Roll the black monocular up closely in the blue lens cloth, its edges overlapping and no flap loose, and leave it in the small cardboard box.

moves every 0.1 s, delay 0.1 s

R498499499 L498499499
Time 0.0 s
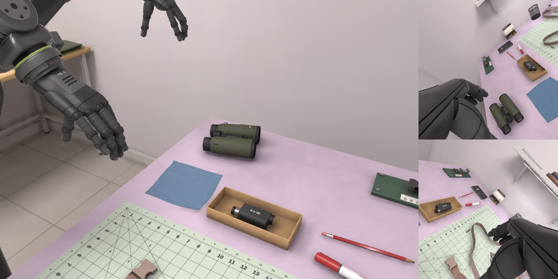C530 R457569366500600500595500467081t513490603i518589604m503590605r489590602l476588586e388508315 L473556467500600500405500533080t513510603i518411604m503410605r489410602l476412586e398532524

Lm500501500
Li498500500m500516499r500509501l500502501
Li497500500m500537488r500536496l502520506
R499500500 Li496500500m501547468r502553473l505545497
Li497500500m502535463r502543457l506551473
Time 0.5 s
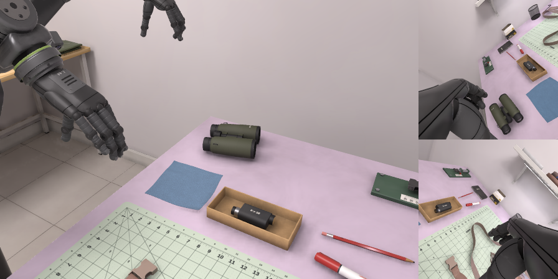C530 R457569366500600500595500467081t513490603i518589604m503590605r489590602l476588586e388508315 L473556467500600500405500533073t513510603i515411604m503439599r489435601l478425591e398532524

Lm501515474r502519463l503531461
Ll501510471
Lm500501495l500500487
Lm500500496r500500496l501500495
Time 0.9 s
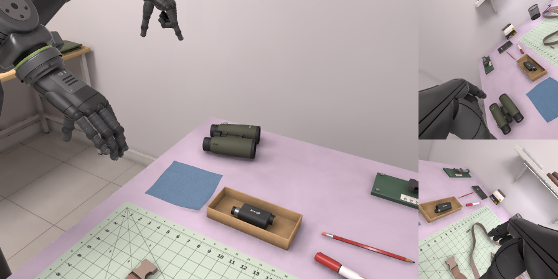C530 R457569366500600500595500467081t513490603i518589604m503590605r489590602l476588586e388508315 L473556467500600500405500533060t513511603i513411604m505464566r491467559l482468554e398532524

hold
Ri501500500r500491501l500498501
Rm501500500r500464495l502480506
Ri502500500m502500500r502447473l505455497
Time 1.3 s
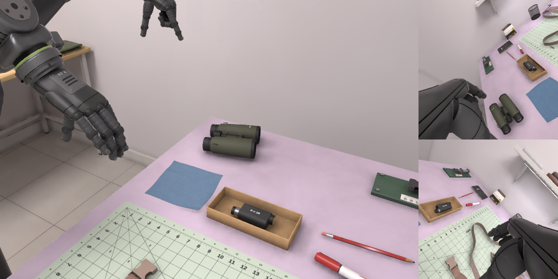C530 R457569366500600500595500467081t513490603i518589604m503590605r489584603l477586587e388508315 L473556467500600500405500533061t513511603i513411604m505463563r491467556l482468550e398532524

Rr502458456l506449473
Rl503469461
Rl502491469
Rl500500489
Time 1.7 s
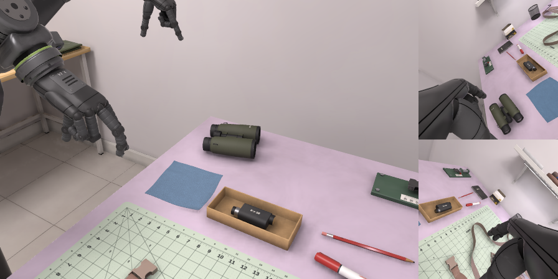C530 R457569366500600500595500467081t513490603i520589604m505590605r491534561l482532558e388508315 L473556467500600500405500533061t513511603i513411604m505463563r491467556l482468550e398532524

Rr500500496l501500496
R498496499r500500498 L499496500
R498489499r500500498e500491500 L499489500e501491500
R498481499r500500499l500500499e500482500 L498481500e501482500
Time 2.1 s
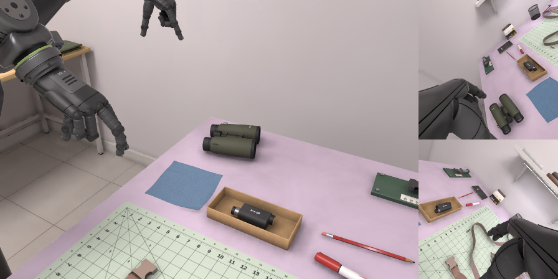C530 R457569366500600500595500467081t513489603i520589604m505590605r491533557l482533551e388508315 L473555467500600500405500533061t513511603i513411604m505463563r491467556l482468550e398532524

R498476499e501476500 L498476499e500476500
R498479499r500500499e502478500 L498478499e500477500
R499486499e502485500 L498486499
hold
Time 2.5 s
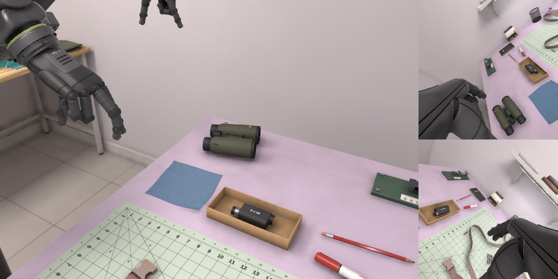C530 R457561366500600500595500467081t513489603i520589604m505590605r491533556l482533550e388501315 L473547467500600500405500533061t513511603i513411604m505463563r491467556l482468550e398525524

hold
hold
hold
hold
B500504498
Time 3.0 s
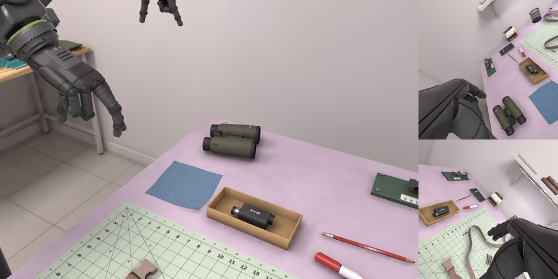C530 R457560366500600500595500467081t513489603i520589604m505590605r491533556l482533550e388499315 L473547467500600500405500533061t513511603i513411604m505463563r491467556l482468550e398523524

B499512494
L499499501 B498524488
B498535483
B498544478
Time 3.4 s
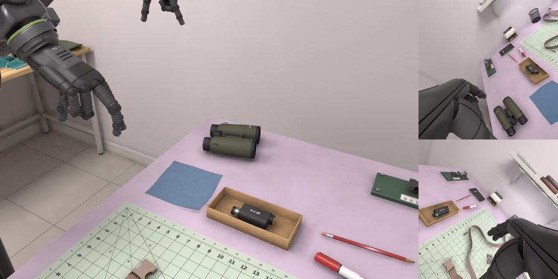C530 R457560367500600500594500466081t513489603i520589604m505590605r491533556l482533550e388499319 L475546468500600500406500534061t513511603i513411604m505463563r491467556l482468550e401523528

B498551475
B497555473
B497556472
B497555472
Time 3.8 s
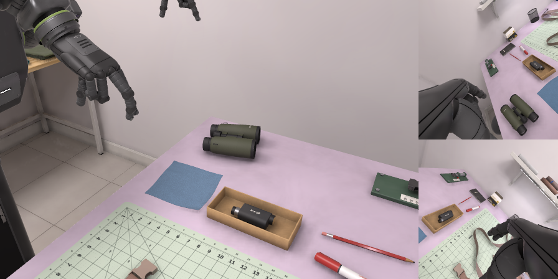C530 R460560381500600500591500459081t513489603i520589604m505590605r491533556l482533550e387499336 L485547480500600500409500541061t513511603i513411604m505463563r491467556l482468550e416523544

B498551474
B498545478
B498537482
B498527487
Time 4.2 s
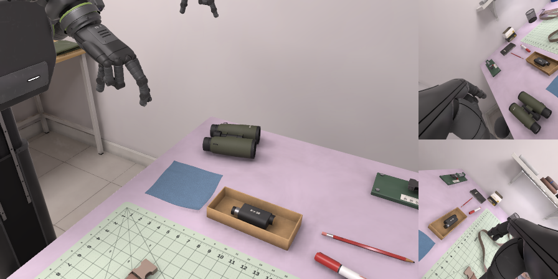C530 R464560394500600500588500452081t513489603i520589604m505590605r491533556l482533550e387499354 L497547491499600500412500548061t513511603i513411604m505463563r491467556l482468550e432523559

B499515492
hold
hold
hold
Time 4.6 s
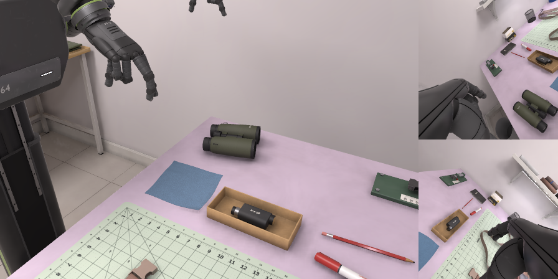C530 R466560398500600500587500450081t513489603i520589604m505590605r491533556l482533550e388499360 L501547494499600500413500550061t513511603i513411604m505463563r491467556l482468550e438523564

hold
R500499504
hold
hold
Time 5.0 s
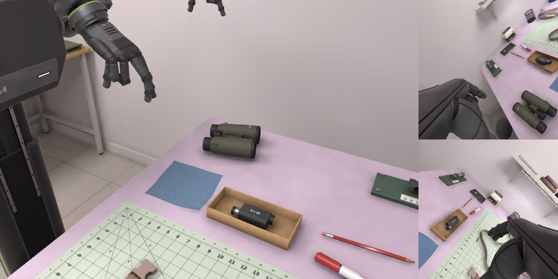C530 R465560397500600500587500450081t513489603i520589604m505590605r491533556l482533550e388499360 L500547493500600500413500550061t513511603i513411604m505463563r491467556l482468550e438523564

hold
hold
hold
hold
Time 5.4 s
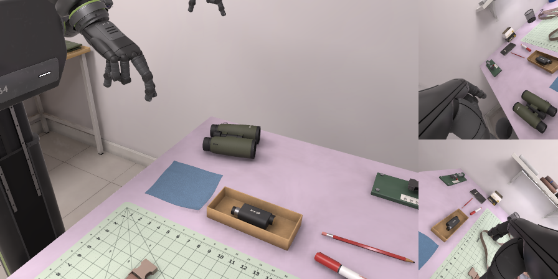C530 R465560397500600500587500450081t513489603i520589604m505590605r491533556l482533550e388499360 L500547493500600500413500550061t513511603i513411604m505463563r491467556l482468550e438523564

hold
hold
R497501501503501501500
R495505505508502502500e500502497
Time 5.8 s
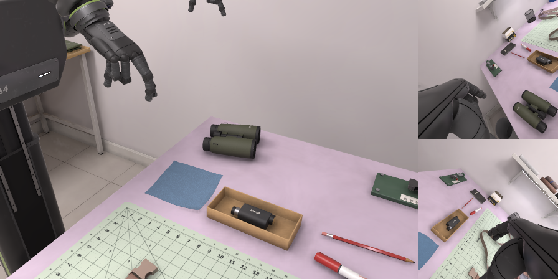C530 R466560397500600500587500450081t513489603i520589604m505590605r491533556l482533550e388499361 L500547493500600500413500550061t513511603i513411604m505463563r491467556l482468550e438523564

R494508510515504503500e500504496
R492511517521506505500e499505494
R491512523529509506500e499508492
R491510528536512508500e498510489
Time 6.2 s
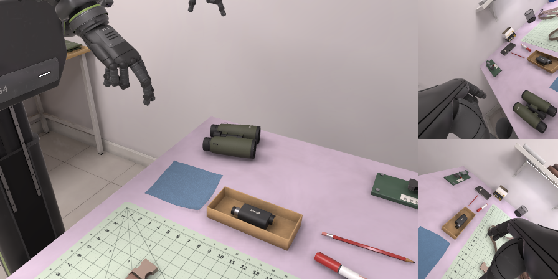C530 R464563401496599515584511447081t513489603i520589604m505590605r491533556l482533550e388500359 L500547493500600500413500550061t513511603i513411604m505463563r491467556l482468550e438523564

R492505532543516509500e498512487
R495498535549520510500e497514485
R500489534555526511500e496516484
R508479530559531513500e496518483
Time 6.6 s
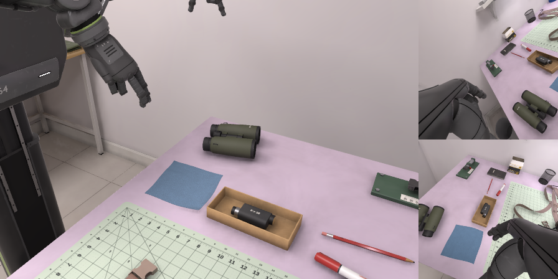C530 R461565414493580559572545447081t513489603i520589604m505590605r491533556l482533550e387504355 L500547493500600500413500550061t513511603i513411604m505463563r491467556l482468550e438523564

R518469519563537515500e495520482
R529463504566543516500e494522481
R539462483568550518500e492524480
R546467459568555521500e491525480
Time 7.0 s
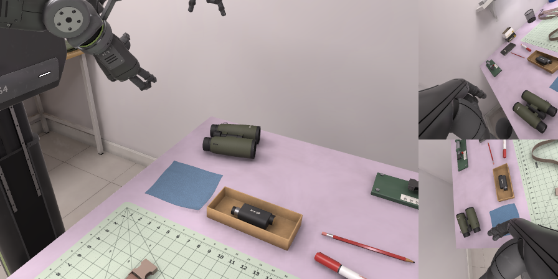C530 R468554424519521596542587473081t513489603i520589604m505590605r491533556l482533550e385510350 L500547493500600500413500550061t513511603i513411604m505463563r491467556l482468550e438523564

R548479435568560525500e490525481
R544498414567563528500e489525482
R534521398565566531500e488526483
R519545389562567534500e487526484
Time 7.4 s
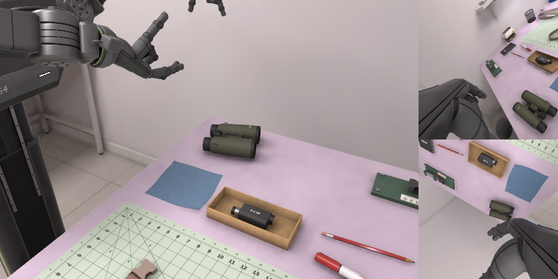C530 R487544404578469553515593532081t513489603i520589604m505590605r491533556l482533550e382518343 L500547493500600500413500550061t513511603i513411604m505463563r491467556l482468550e438523564

R499565390559567537500e486526485
R480574401556564538500e485528485
R466572421553558537500e484532485
R456564443550550535500e482537485
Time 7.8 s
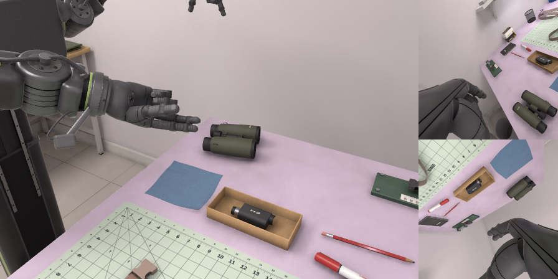C530 R491564364594503465526560575081t513489603i520589604m505590605r491533556l482533550e377527338 L500547493500600500413500550061t513511603i513411604m505463563r491467556l482468550e438523564

R449556462547542534500e480538487
R443550478544533534500e478537489
R439543490541525533500e474534491
R438533498539517531500e473531493
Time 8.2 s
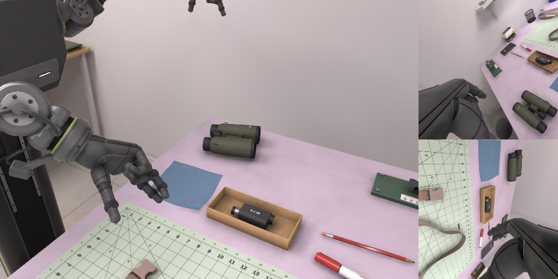C530 R473587347552564443551530581081t513489603i520589604m505590605r491533556l482533550e370540333 L500547493500600500413500550061t513511603i513411604m505463563r491467556l482468550e438523564

R441523504536512527500e473527495
R446513507532507523500e476521497
R453506509528504519500e479517499
R461500509524502515500e482514500
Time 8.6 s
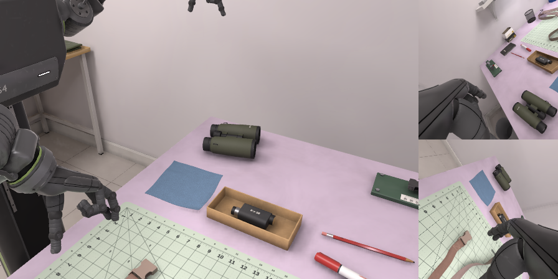C530 R452597348517595473558513581081t513489603i520589604m505590605r491533556l482533550e360549331 L500547493500600500413500550061t513511603i513411604m505463563r491467556l482468550e438523564

R469497508519500511500
R478496505514500507500
R486497503508500504500
R493498502504500502500
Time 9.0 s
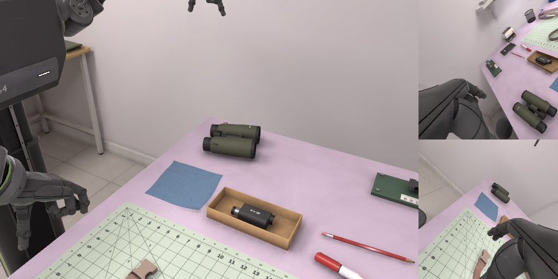C530 R440597351502600496557502582081t513489603i520589604m505590605r491533556l482533550e354553330 L500547493500600500413500550061t513511603i513411604m505463563r491467556l482468550e438523564

R497499501
hold
hold
hold
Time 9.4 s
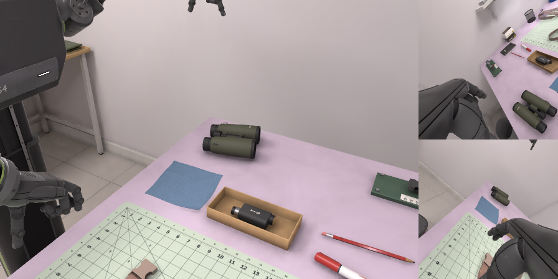C530 R438597352500600500557500582081t513489603i520589604m505590605r491533556l482533550e353553330 L500547493500600500413500550061t513511603i513411604m505463563r491467556l482468550e438523564

hold
hold
R498499501
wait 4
L501501501499499501500
L505506503496497502500
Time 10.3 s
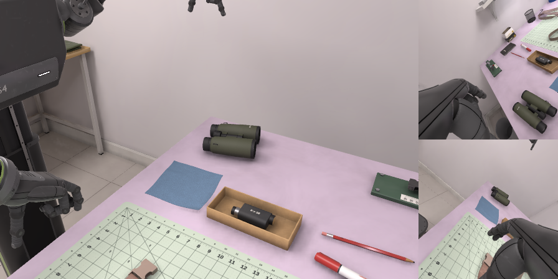C530 R438597352500600500557500582081t513489603i520589604m505590605r491533556l482533550e353553330 L500547493500600500413500550061t513511603i513411604m505463563r491467556l482468550e438523564

L511513505493495504500e508520503
L518521506489492507500e514531503
L524532505486490511500e521542501
L529543499485489514500e527550497
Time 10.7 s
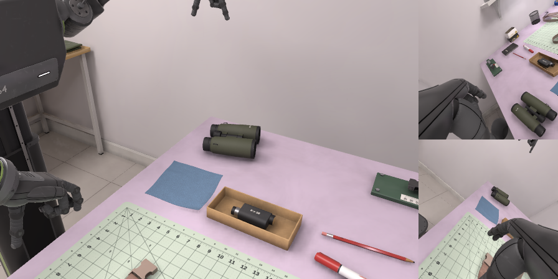C530 R438597352500600500557500582081t513489603i520589604m505590605r491533556l482533550e353553330 L504550494495600492411499545061t513511603i513411604m505463563r491467556l482468550e440529565

L530554487484489517500e535555489
Re501501499 L530564471486490519500e540560479
L526572452488492521500e546560467
L520576432492496521500e551558451
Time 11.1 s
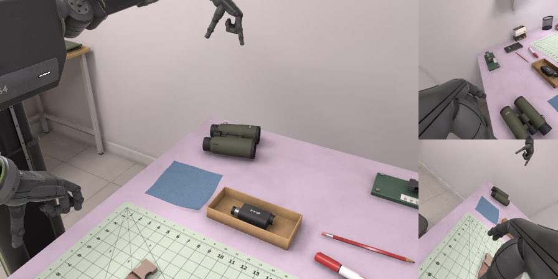C530 R438597352500600500557500582081t513489603i520589604m505590605r491533556l482533550e353553330 L514568490478593472407489534061t513511603i513411604m505464563r491467556l482468550e451547562

L511575412497499519500e553549437
L500570396503502516500e553539422
L488562387509505511500e549523412
L479552385515507505500e543508403
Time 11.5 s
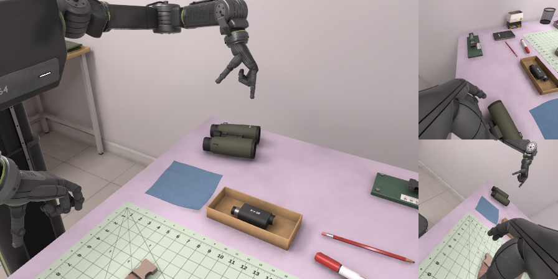C530 R438597352500600500557500582081t513489603i520589604m505590605r491533556l482533550e353554330 L519594463457583466411468533061t513511603i513411604m505464563r491467556l482468550e469565542

L474540391519508497500e534493400
L474529401521508490500e524482398
L477518415522508483500e513473402
L484508428521507477500e503465409
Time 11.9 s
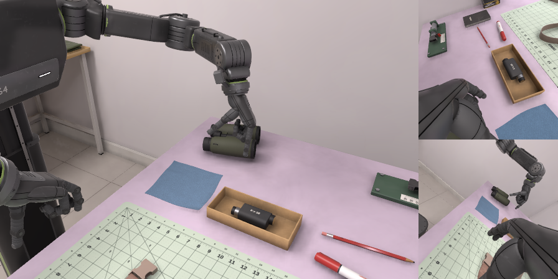C530 R438597351500600500557500582081t513489603i520589604m505590605r491533556l482533550e353554330 L512610425452587488416458534061t513511603i513411604m505464563r491467556l482468550e482565509

R499499501e503499500 L491498441519506472500e494463420
Re503497500 L498489452516505471500e489464430
Re502498500 L503483462513504472500e484467441
L505480471510503474500e483472452
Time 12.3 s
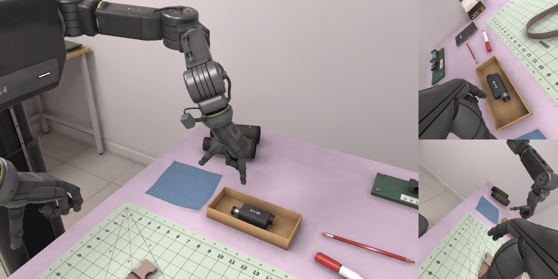C530 R438597351500600500557500582081t513489603i520589604m505590605r491533556l482533550e353553330 L509612403479597513409475532061t513511603i513411604m505464563r491467556l482468550e482553480

L506480479507502478500e485479465
L504484486504501484500e488485475
L503490493502501491500
L501495498
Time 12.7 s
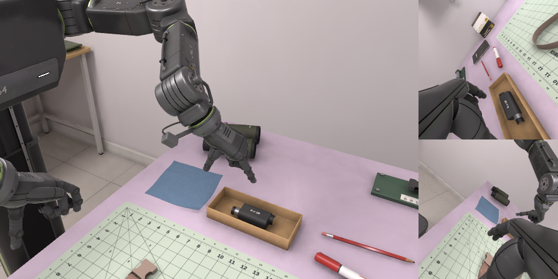C530 R438597351500600500557500582081t513489603i520589604m505590605r491533556l482533550e353554330 L512606394505597524406497534061t513511603i513411604m505464563r491467556l482468550e477545466

hold
hold
hold
hold
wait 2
